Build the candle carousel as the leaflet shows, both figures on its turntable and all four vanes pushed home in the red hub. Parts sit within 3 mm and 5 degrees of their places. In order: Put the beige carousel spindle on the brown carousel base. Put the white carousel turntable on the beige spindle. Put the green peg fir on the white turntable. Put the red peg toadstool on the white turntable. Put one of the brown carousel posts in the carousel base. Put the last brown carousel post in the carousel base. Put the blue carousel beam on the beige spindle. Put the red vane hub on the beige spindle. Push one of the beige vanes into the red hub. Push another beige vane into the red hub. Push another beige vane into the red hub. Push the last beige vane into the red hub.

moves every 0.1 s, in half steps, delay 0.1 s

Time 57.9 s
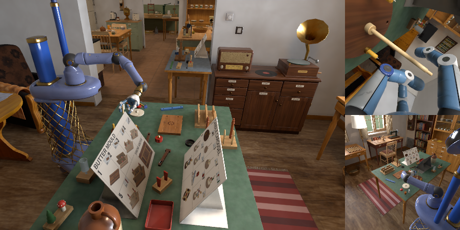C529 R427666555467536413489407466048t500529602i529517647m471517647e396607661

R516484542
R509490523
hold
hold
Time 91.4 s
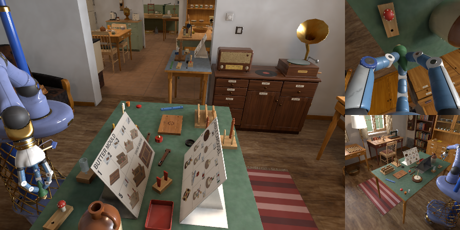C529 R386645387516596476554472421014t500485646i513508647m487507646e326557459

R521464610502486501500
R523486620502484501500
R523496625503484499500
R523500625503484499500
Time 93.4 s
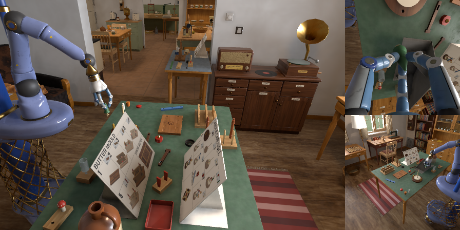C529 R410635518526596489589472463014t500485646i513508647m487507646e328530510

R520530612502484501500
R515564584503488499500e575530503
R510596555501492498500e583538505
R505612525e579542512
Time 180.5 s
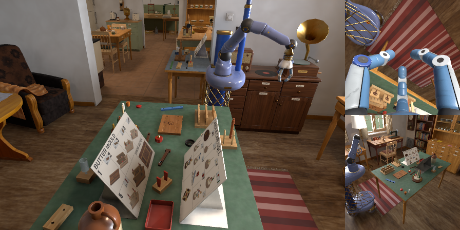C529 R706636635500600500515500401034t500475647i522513647m478512647e635547664

B500515500
B500513500
B500511500
B500508500
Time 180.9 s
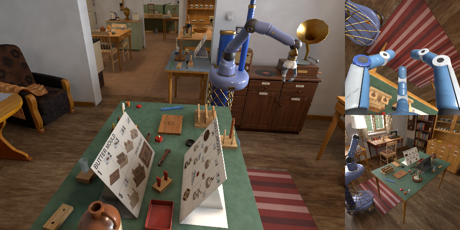C529 R713636635500600500515500401034t500475647i522513647m478512647e641547663

B500505500
B500503500
hold
hold
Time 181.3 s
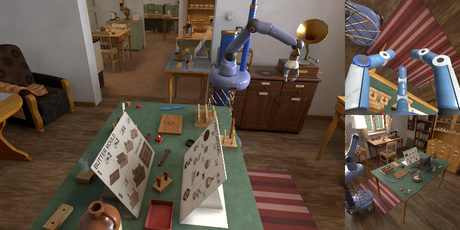C529 R715636635500600500515500401034t500475647i522513647m478512647e644547663

hold
hold
B500502497
B500505492
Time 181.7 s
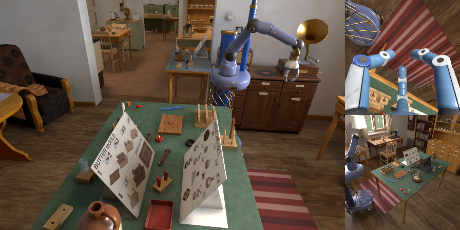C529 R716636635500600500515500401034t500475647i522513647m478512647e644547663

B500508486
B499512480
B499516474
B500520468
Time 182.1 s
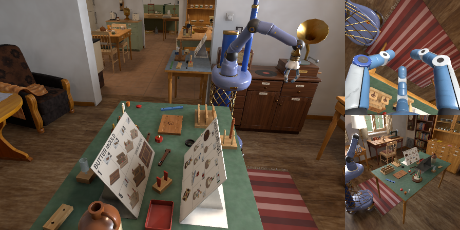C529 R715636631500600500511500401034t500475647i522513647m478512647e645547662

B500523462
B499526457
B499530452
B500533447
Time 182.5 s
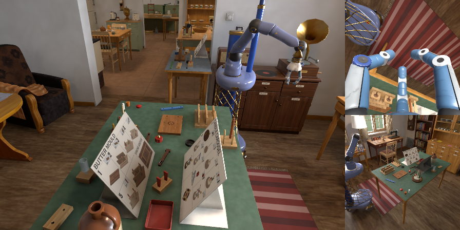C529 R714636622500600500502500400034t500475647i522513647m478512647e647547659

B500535443
B500537439
B501540435
B501542432
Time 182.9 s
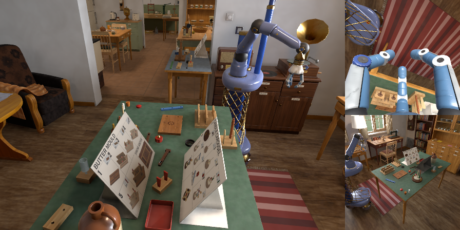C529 R708636605500600500483500402034t500475647i522513647m478512647e650547654

B502544426
B504545423
B503548423
B501548423
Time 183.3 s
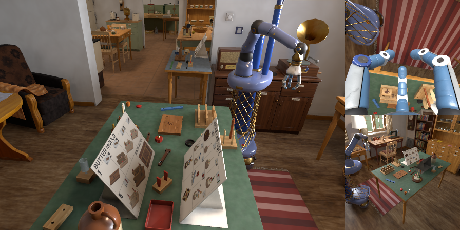C529 R697635589500600499461499408034t500475647i522513647m478512647e653550644

B499547423
B499547422
B500548421
R500500491 B500548422
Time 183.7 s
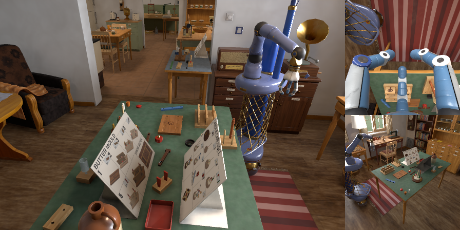C529 R683636570500600500441500420034t500475647i522513647m478512647e653552634

B500547423
B501546424
B501545427
B500544429
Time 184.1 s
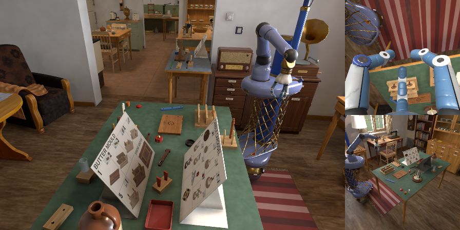C529 R664636557500600500423500436034t500475647i522513647m478512647e651552627

B500542431
R497500492 B500540435
B500538438
B500536442
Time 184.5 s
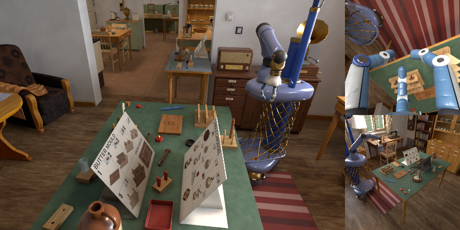C529 R648636551500600500413500452034t500475647i522513647m478512647e647552621

B503536442
B500531451
B498526458
B499522462
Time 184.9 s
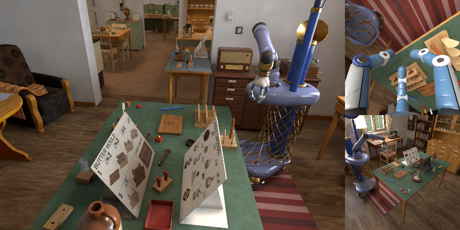C529 R629636546500600500405500469034t500475647i522513647m478512647e646549617

R502504496 B500519468
B500516474
B499513480
B499509486
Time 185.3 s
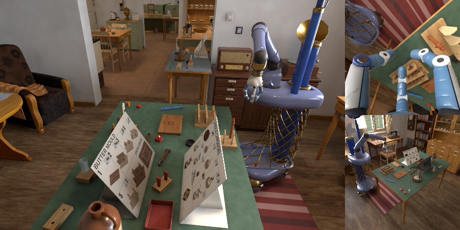C529 R619636546500600500402500479034t500475647i522513647m478512647e643549615

B500505491
hold
hold
hold
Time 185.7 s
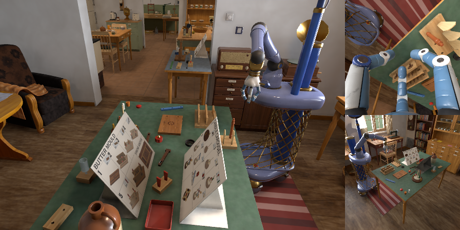C529 R616636547500600500402500482034t500475647i522513647m478512647e643549614

hold
hold
R502502496 B501502500
B506510498
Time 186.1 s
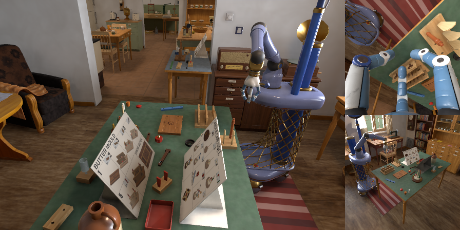C529 R616636547500600500402500482034t500475647i522513647m478512647e643549614

B515524497
B522538499
B529547507
B532545510
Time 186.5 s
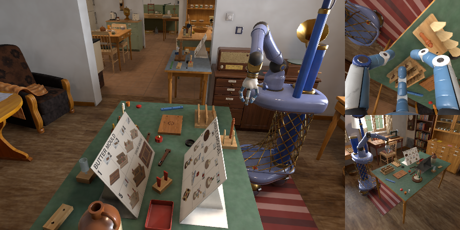C529 R611636537499600501401499485034t500475647i522513647m478512647e638548611

B527532507
B511513500
hold
hold
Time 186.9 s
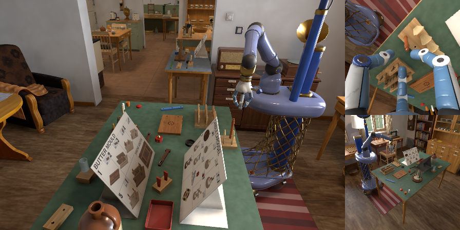C529 R600636527500600500401500484034t500475647i522513647m478512647e627547599

R498504499
hold
hold
hold
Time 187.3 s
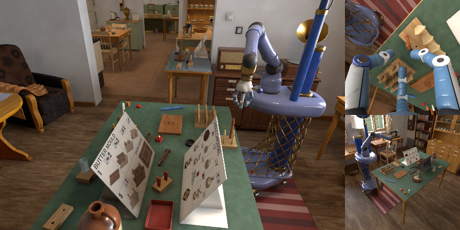C529 R600636528500600500401500484034t500475647i522513647m478512647e627547599

hold
hold
R484524501
R468550501
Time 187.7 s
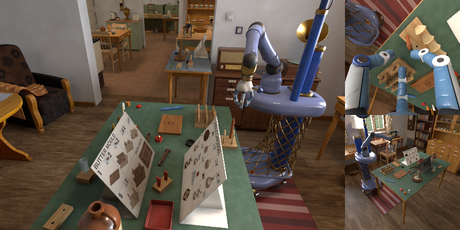C529 R600636528500600500401500484034t500475647i522513647m478512647e628547600

R462570498
R469578499
R482574500499498502500
R493566501
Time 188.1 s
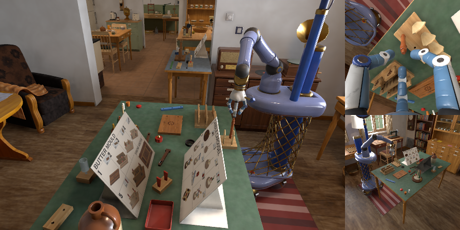C529 R593652528500600500401500484034t500475647i522513647m478512647e621555596

R499554502
R502544501
R500526500e493508501
hold
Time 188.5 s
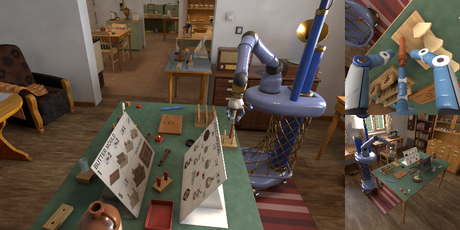C529 R592662528500600500401500483034t500475647i522513647m478512647e618560593

hold
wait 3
R500504500
hold
hold
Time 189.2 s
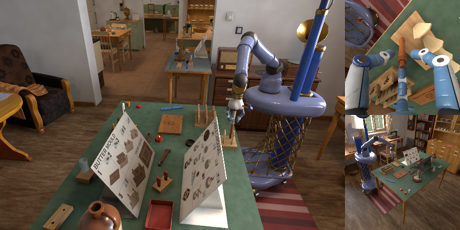C529 R592663528500600500401500483034t500475647i522513647m478512647e617560594

hold
Rt500505500i496497500m505498500
hold
Rt500505500i495497500m505498500
Rt500505500i495497500m505497500
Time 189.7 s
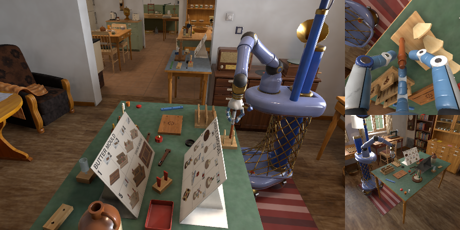C529 R592663528500600500401500483026t500480647i519511647m482511647e617560594

Rt500505500i495497500m504497500
Rt500505500i495497500m504497500
Rt500505500i495497500m505497500
Rt500505500i495497500m505497500
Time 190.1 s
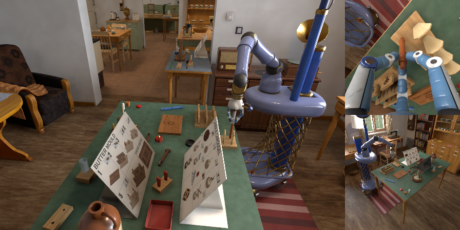C529 R592663528500600500401500483014t500485647i513508647m486508647e617560594

Rt500502499i496498498m504498498
Rt500506496i491495494m508495494
Rt500510494i486492491m513493491
Rt500511494i486492491m514493491
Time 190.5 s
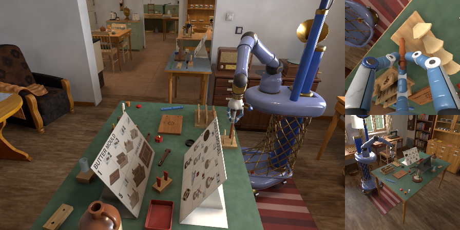C529 R592663528500600500401500483011t500487646i512507647m488507646e617560594

Rm513493492
Rm513493493
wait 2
R500476500
R500446500
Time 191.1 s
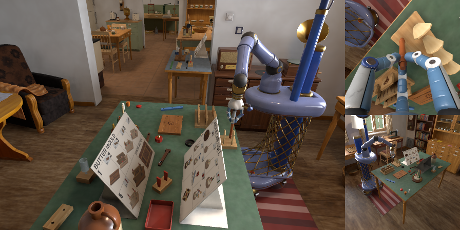C529 R592662528500600500401500483010t500487646i512506646m488507646e617560594

R502416501
R498396504
R490390519
R479400541e524464544
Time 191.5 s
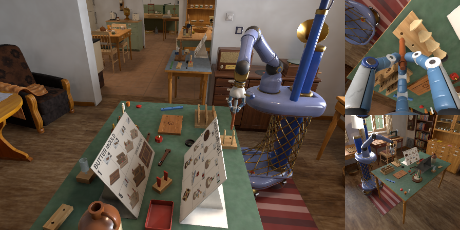C529 R592642529499600500401499483010t500487646i512506646m488507646e622553597

R459430569
R446464594
R440486606
R441496609
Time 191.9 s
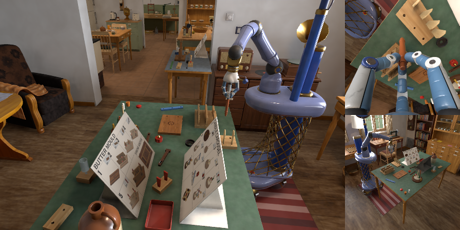C529 R583629545499600499401499483010t500487646i512506646m488507646e626546609

R441502609
R439504608e498500555
R439502608
R439502608
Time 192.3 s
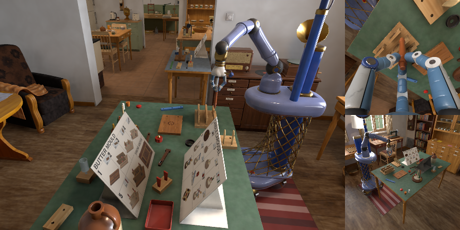C529 R569628569500600499401500483010t500487646i512506646m488507646e627545622

R442502607
R441502609
R441504609
R440504606e484524544
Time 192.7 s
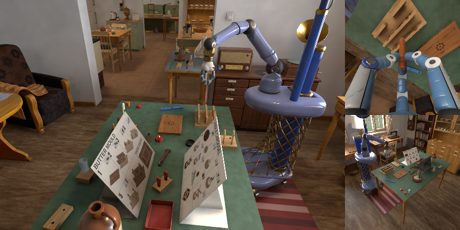C529 R556628593500600499401500483010t500487646i512506646m488507646e625547632

R439504608
R441502609
R444502604502498501500
R448502595
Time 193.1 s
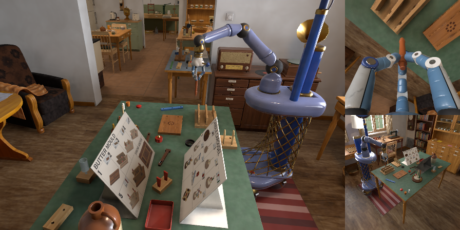C529 R545628614501600499401501483010t500487646i512506646m488507646e620554641

R459504573
R471504550
R486502527
hold
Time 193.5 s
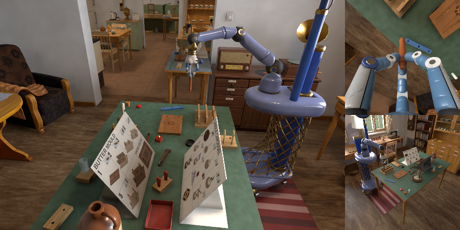C529 R535628632501600499402500482010t500487646i512506646m488507646e615561645

hold
hold
hold
R500502500
B500497500
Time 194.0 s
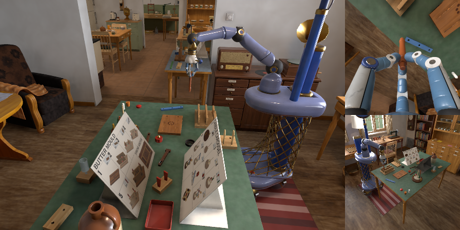C529 R535628632500600500402500482010t500487646i512506646m488507646e615561645

B497488501
B494477501
B492468501
B492465501
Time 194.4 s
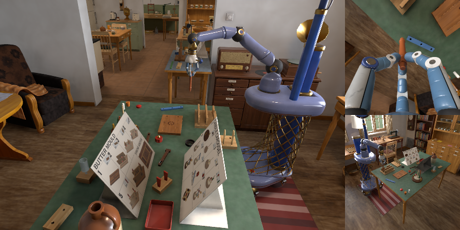C529 R536629635500600500402500482010t500487646i512506646m488507646e616562650

B493468501
B494475501
B497487501
hold
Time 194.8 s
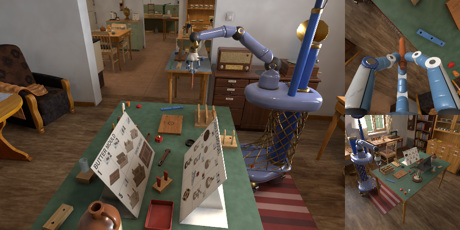C529 R540629653501600499402500482010t500487646i512506646m488507646e621561663

hold
hold
hold
hold
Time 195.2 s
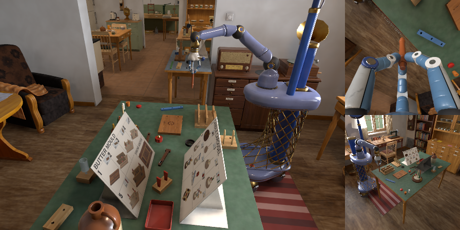C529 R541628651500600500402500481010t500487646i512506646m488507646e623559662

hold
hold
hold
hold
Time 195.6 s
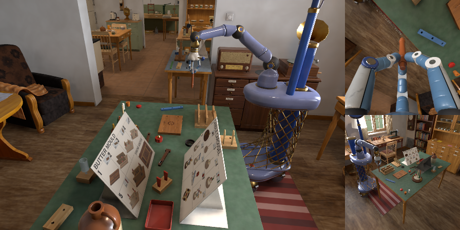C529 R541628651500600500402500482010t500487646i512506646m488507646e623559662

R505502498 B500500500
B501499504
B502496509
B500491514
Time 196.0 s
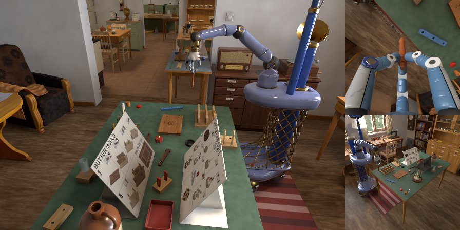C529 R542628652500600500402500482010t500487646i512506646m488507646e623558662

B499486520
B499480526
B499476532
B499473539
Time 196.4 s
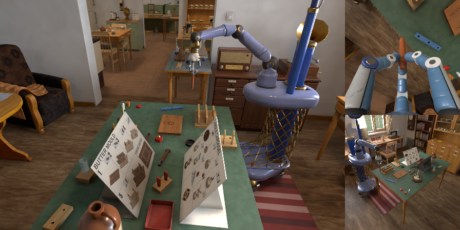C529 R541628647500600500403500476010t500487646i512506646m488507646e622558662

Ri486494492 B500470546
B501467552
B502464557
B502462563
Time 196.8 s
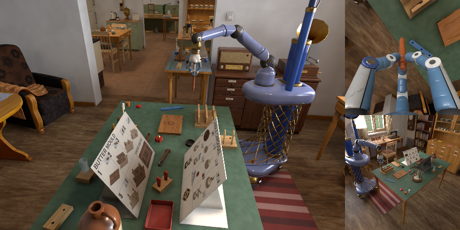C529 R542628636500600500408500462010t500487646i511507646m488507646e620558663

B502460567
B501458571
R460528486 B504455575
B505454577
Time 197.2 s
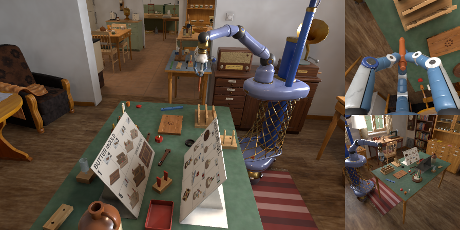C529 R550626623499600499417499444010t500487646i511507646m488507646e615562662

Ri487492492m514493492 B503453579
B503452581
B504451582
B504450583
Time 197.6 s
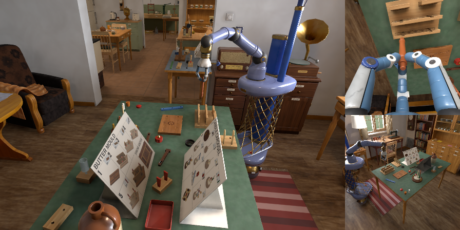C529 R555628606500600500433500426010t500487646i512507646m488507646e610564659

B503451583
B503451582
R495502493 B504452581
R495502493 B504453579
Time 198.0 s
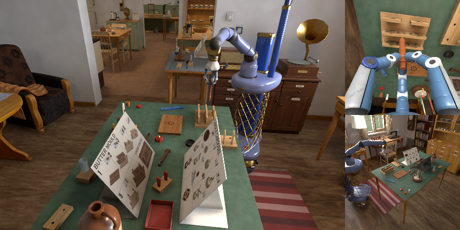C529 R567628592500600500454500411010t500487646i512507646m488507646e607564658

B503454577
B502456574
B503458570
B504462565
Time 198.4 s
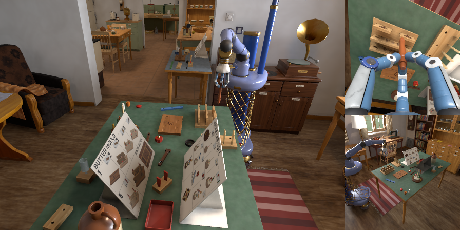C529 R583629581500600501477501403010t500487646i512507646m488507646e604564656

B502463562
B501465557
B501469552
R502502496 B501473546
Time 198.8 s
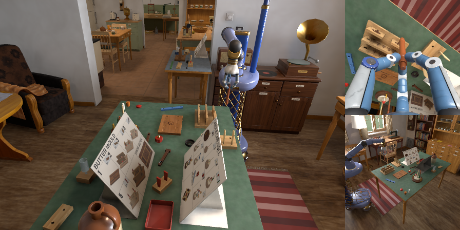C529 R594628577500600500496500400010t500487646i512507646m488507646e600561657

B500476540
B500480534
B501484527
B501488520
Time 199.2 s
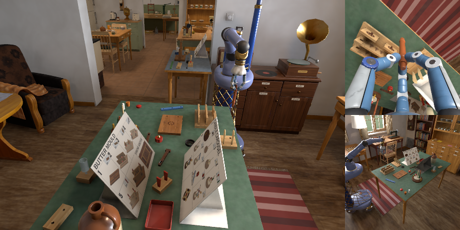C529 R603629574500600500508500400010t500487646i512507646m488507646e599561655

B500492513
B500496506
hold
hold
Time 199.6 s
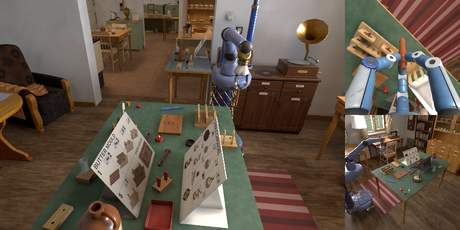C529 R607629574500600500513500401010t500487646i512507646m488507646e599561654

hold
hold
B500498500
B501494500
